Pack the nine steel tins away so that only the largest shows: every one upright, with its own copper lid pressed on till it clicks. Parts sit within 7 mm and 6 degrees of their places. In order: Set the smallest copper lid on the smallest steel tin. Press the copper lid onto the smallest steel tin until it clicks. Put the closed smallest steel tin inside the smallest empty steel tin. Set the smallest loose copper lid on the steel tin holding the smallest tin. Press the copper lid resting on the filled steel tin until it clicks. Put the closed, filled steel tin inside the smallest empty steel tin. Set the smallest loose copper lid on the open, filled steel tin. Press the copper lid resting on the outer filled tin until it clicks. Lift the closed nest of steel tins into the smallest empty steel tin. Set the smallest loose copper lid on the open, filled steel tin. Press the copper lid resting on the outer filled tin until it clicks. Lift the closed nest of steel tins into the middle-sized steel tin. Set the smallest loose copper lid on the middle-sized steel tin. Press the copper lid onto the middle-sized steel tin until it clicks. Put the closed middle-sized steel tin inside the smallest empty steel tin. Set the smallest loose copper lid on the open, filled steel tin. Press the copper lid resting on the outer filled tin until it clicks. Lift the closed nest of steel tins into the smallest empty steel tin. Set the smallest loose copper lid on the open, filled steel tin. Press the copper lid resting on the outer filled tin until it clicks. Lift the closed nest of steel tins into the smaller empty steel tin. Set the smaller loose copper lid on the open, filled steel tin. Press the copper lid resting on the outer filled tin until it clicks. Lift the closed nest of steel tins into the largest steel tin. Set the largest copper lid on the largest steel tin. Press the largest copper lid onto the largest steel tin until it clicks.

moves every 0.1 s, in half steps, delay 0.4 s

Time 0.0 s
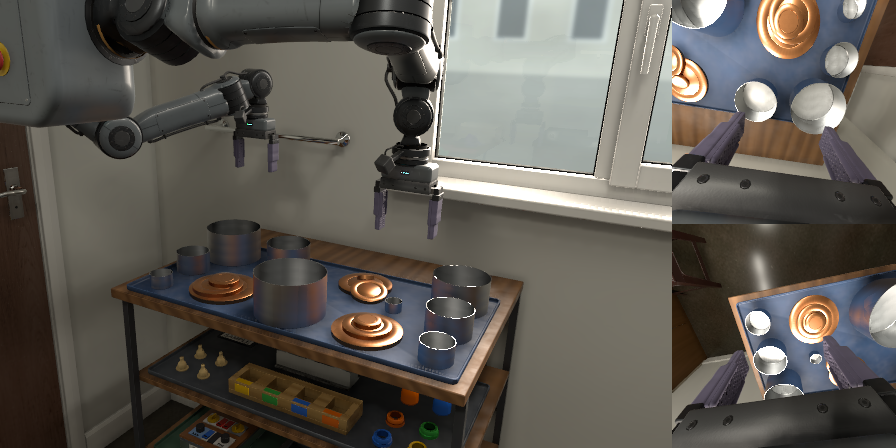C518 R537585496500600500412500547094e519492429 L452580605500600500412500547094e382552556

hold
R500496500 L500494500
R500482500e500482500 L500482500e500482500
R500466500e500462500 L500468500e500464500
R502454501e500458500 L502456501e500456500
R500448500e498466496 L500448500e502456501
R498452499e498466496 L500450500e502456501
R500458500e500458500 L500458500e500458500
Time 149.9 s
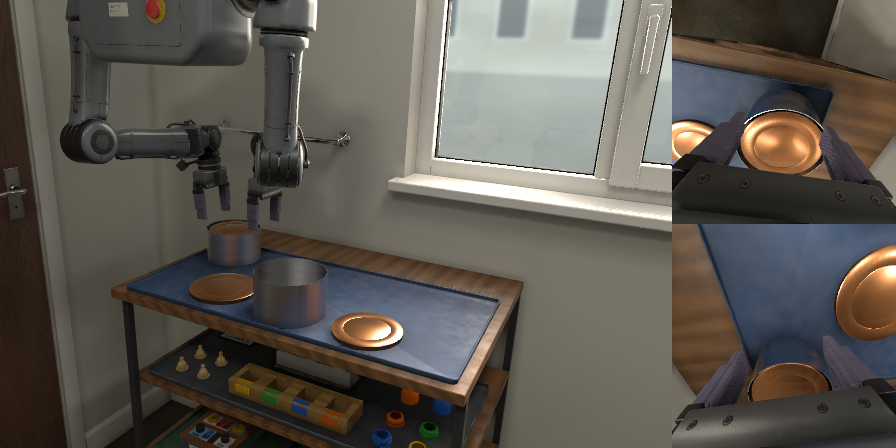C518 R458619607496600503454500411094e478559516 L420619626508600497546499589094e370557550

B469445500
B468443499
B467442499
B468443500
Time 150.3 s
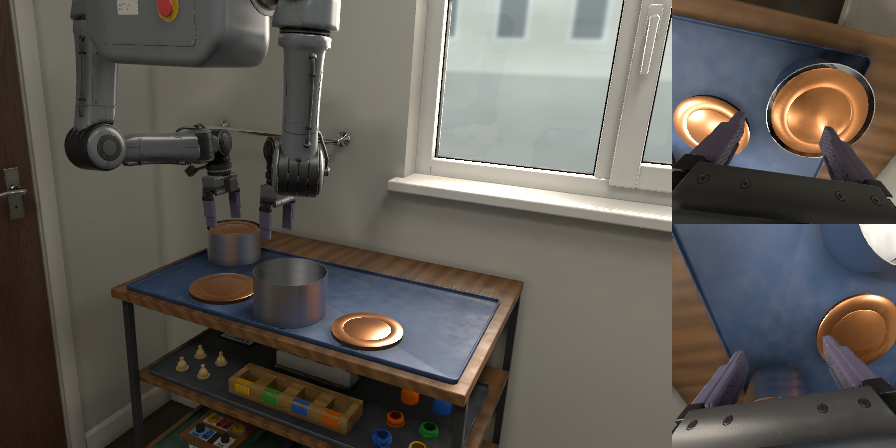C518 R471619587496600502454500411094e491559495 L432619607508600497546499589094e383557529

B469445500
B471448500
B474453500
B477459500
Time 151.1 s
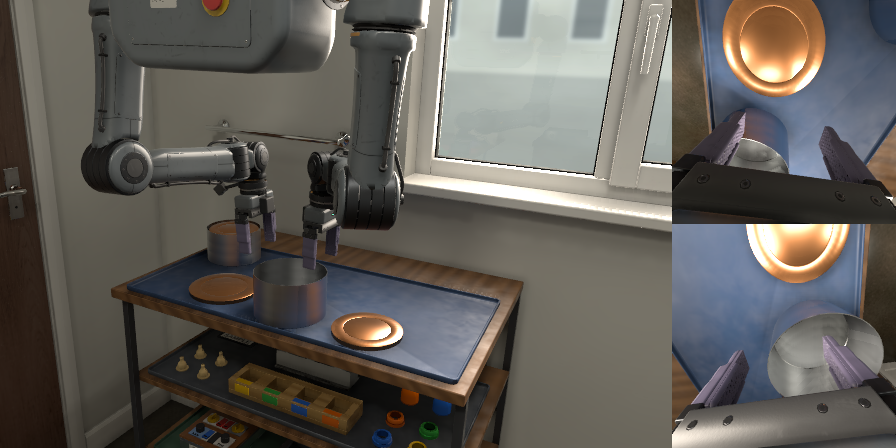C518 R501619538496600502454500411094e520559449 L463619557508600496546499589094e411557483

hold
hold
hold
hold
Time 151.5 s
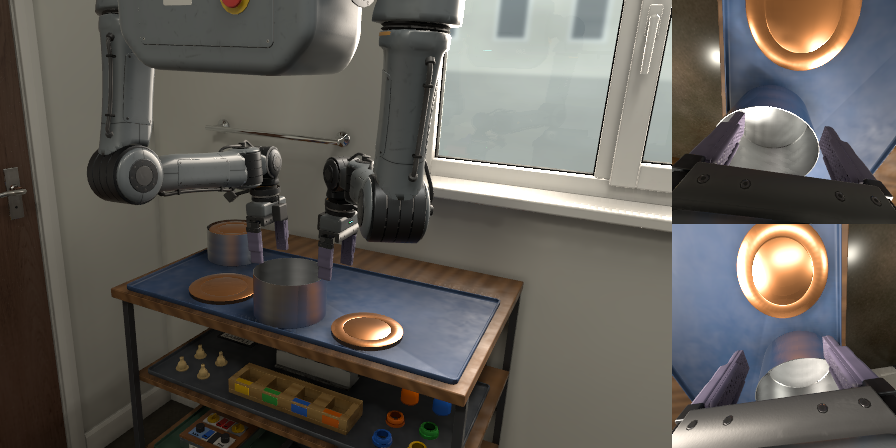C518 R507619528496600503454500411094e525559439 L469619548508600497546499589094e417557474

hold
hold
R512498493 L514498492
R529494482 L530494481
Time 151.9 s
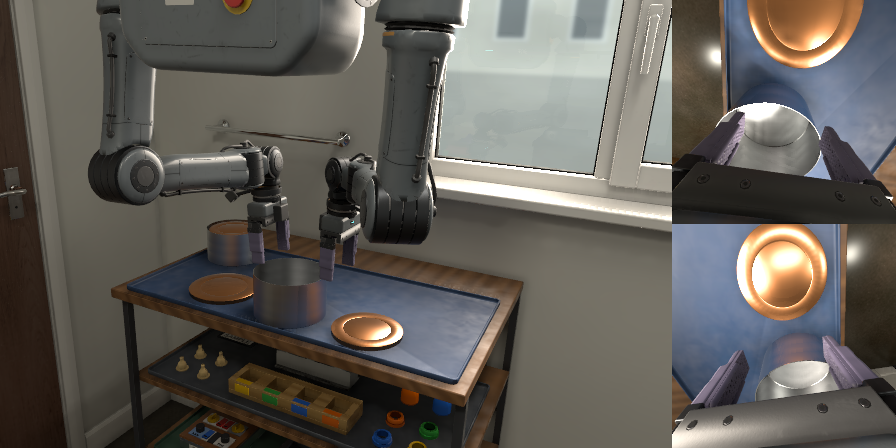C518 R507619529496600503454500411094e525559440 L469619548508600497546499589094e417557474

R547492469 L549492468501500502500
R558490460 L563490460502500503500
R567488456 L571488455
R571490455 L577488452499500503500
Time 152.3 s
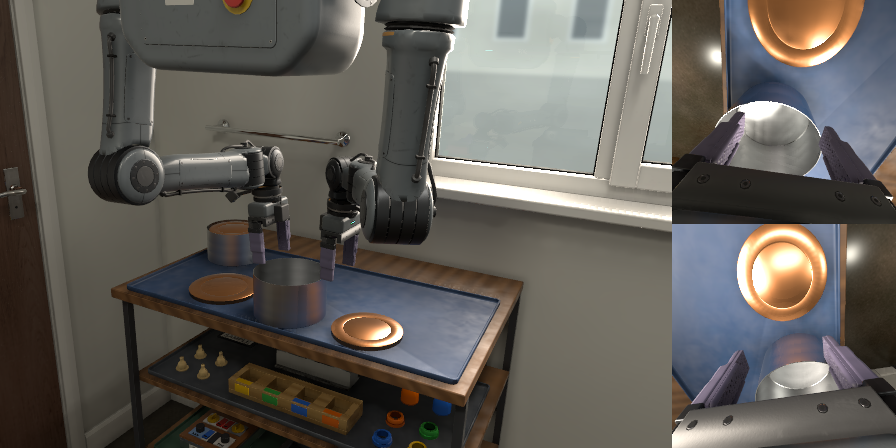C518 R509619527496600503454500411094e525559437 L471619547508600497546499589094e416557475

R573496454 L579498449499500503500
R571508455 L578510451501500502500
R565532457 L569530455501500502500
R554552465 L557552463
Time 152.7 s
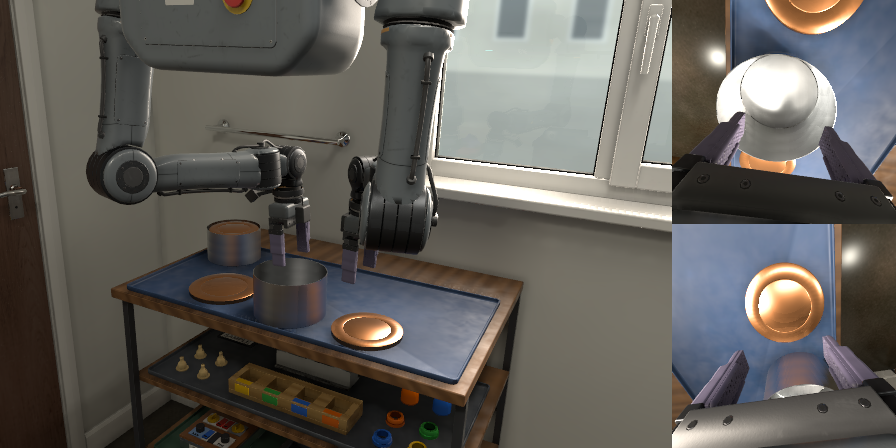C518 R522617518496600503454501411094e522559427 L485616538506600498546499589094e413558484

R537568477 L541568475500500500500
R522574486 L523572485500500500500
R509560495 L508560493
R502542499498500501500 L502542499
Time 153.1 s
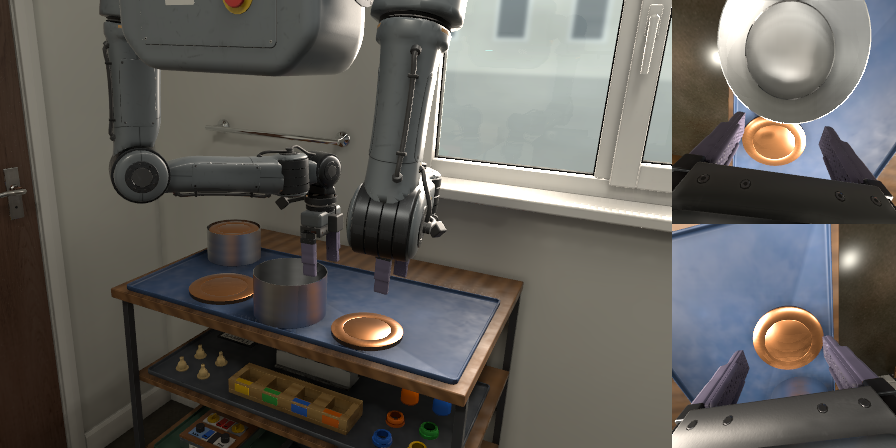C518 R537621509496600503454500411094e522558421 L501621528503600498546500589094e420559489

R500522500 L501520502
hold
L500500500
hold
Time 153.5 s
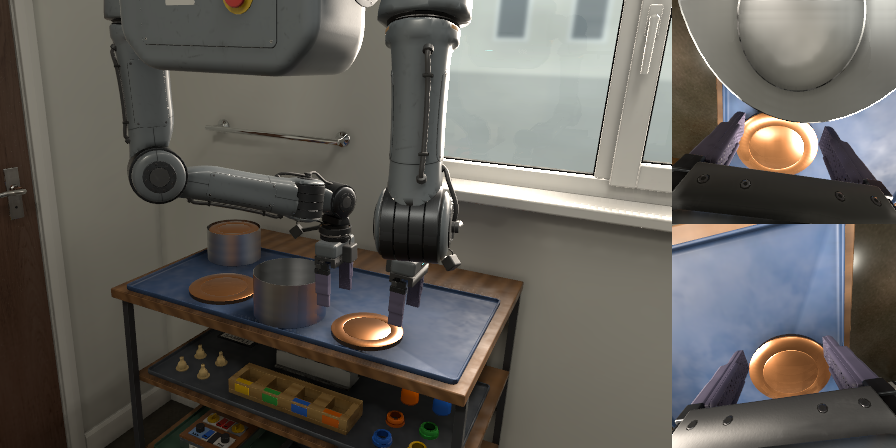C518 R542635506496600502454500411094e531558421 L506635525503600498546500589094e426559488

hold
hold
R498514501501500497500 L498514501
R497528504 L498528501
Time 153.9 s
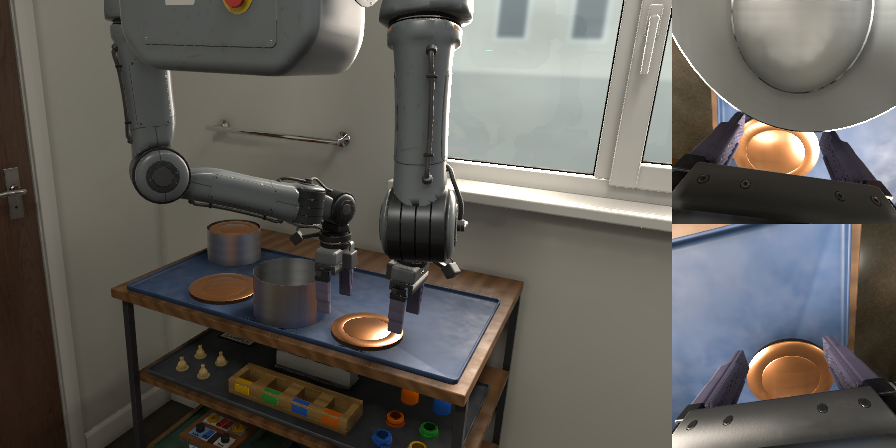C518 R542637506496600502454499411094e531558421 L506637525503600498546500589094e426559488

R499534503 L500536500e517498490
R499536503 L500538500
R500534500 L499534498
R498526501 L500526500
R497514502 L504514500
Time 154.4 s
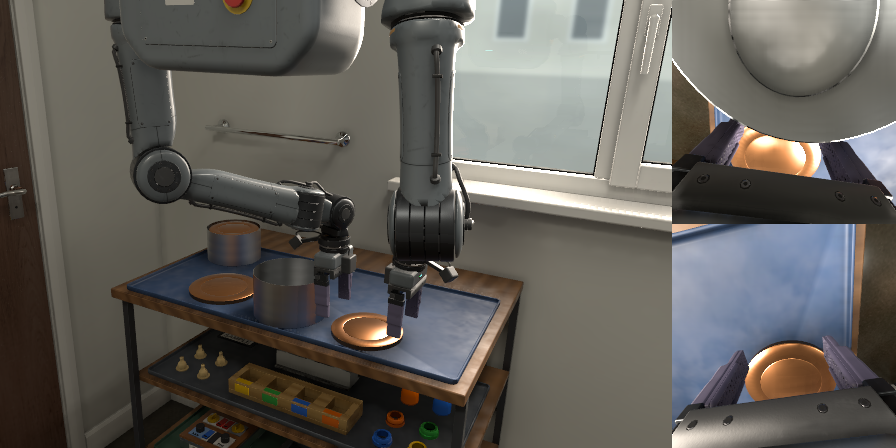C518 R541641507497600502454500411094e535558422 L506641525503600498546500589094e428559487

R493504504 L507504496
R490500506 L510500494
R485496506 L512496493
R485480506 L513480495
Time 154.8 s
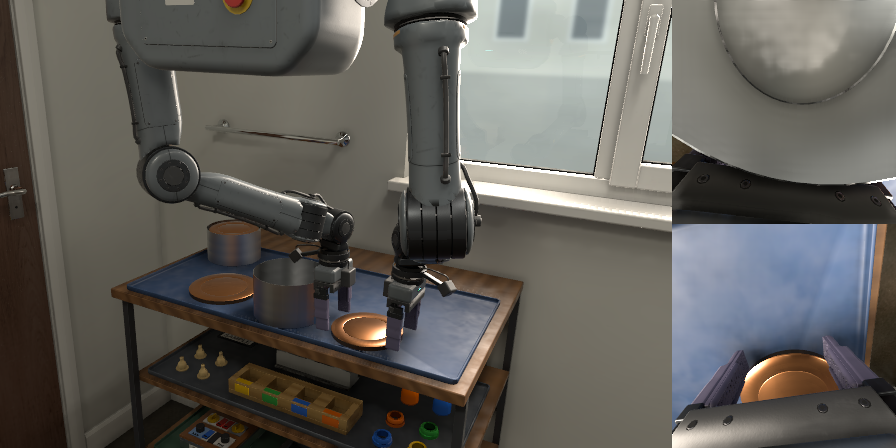C518 R541648507497600502454500411094e537558424 L506648525503600498546500589094e431558487

R485458506 L513458495
R486432508 L513430495
R484412509 L511408499
R479402519 L505398509
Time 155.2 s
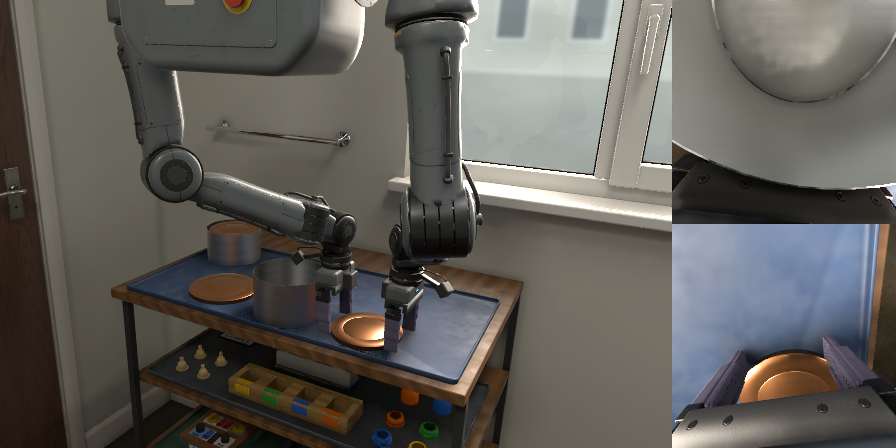C518 R540647507498600501453500412094e537558424 L506648524502600499546500589094e431559488

R470404533 L498400522
R457420554 L485414543
R447438573 L473434561
R437462588 L464460575
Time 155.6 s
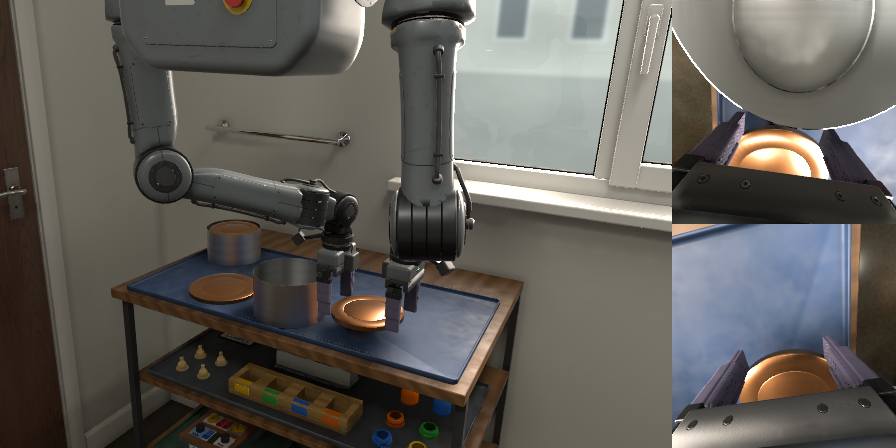C518 R540631508499600501453500412094e529558421 L506632525501600499546500589094e424559490

R434484595 L461482582
R435496592 L460496580
R438504585 L463506573
R449514565 L477516552
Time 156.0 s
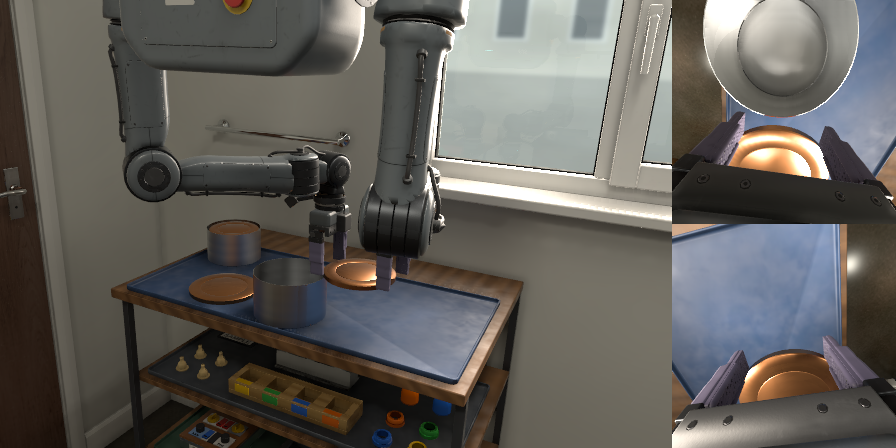C518 R533616520499600501453500412094e524559433 L499616537501600499546500589094e420559493

R466520542 L491520528
R477512520 L502514508
R483502510 L508504498
hold
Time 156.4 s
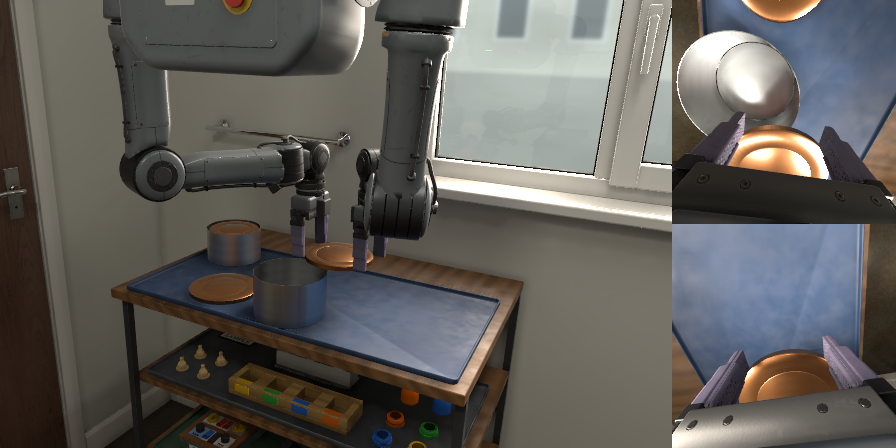C518 R522616537499600500453500412094e527558449 L488616555502600499546500589094e422559493

hold
B500501500
B502505500
B505513500
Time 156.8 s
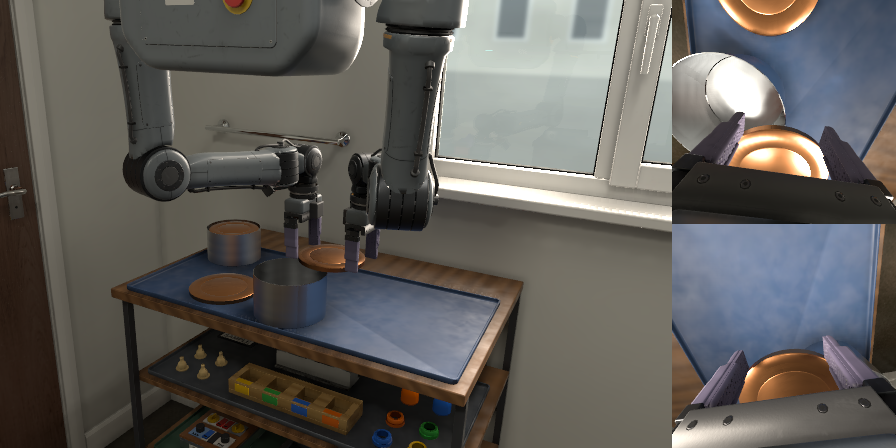C518 R520619540499600501453500412094e528557451 L487619557502600499546500589094e423559493

B507522500
B510531500
B513539500
B515546499
B517552499
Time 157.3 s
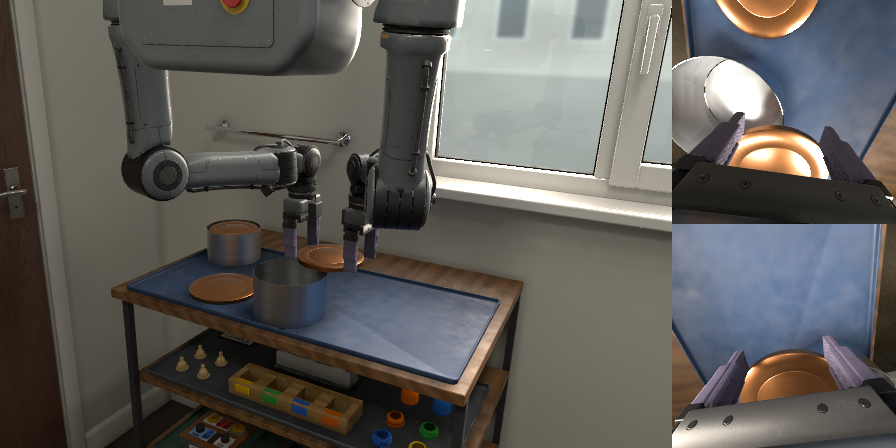C518 R518619543499600501453500412094e524557455 L484619560502600499546500589094e419559498

B518557500
R484496509 B519560500
B520563500
B521563499
